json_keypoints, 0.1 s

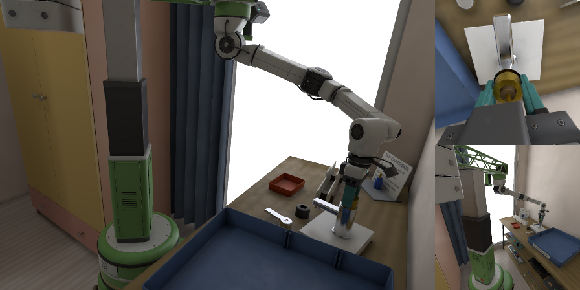R 656 -490 159, 0 0 -100, 76 65 0, 45. Base. Camera 129 -1162 582, 14 93 -34, 99 -13 5
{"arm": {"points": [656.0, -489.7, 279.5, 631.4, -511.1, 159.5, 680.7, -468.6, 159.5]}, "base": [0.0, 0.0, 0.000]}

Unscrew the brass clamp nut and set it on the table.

{"arm": {"points": [656.1, -489.7, 271.2, 640.4, -512.5, 151.2, 671.9, -467.1, 151.2]}, "base": [0.0, -0.1, 0.000]}
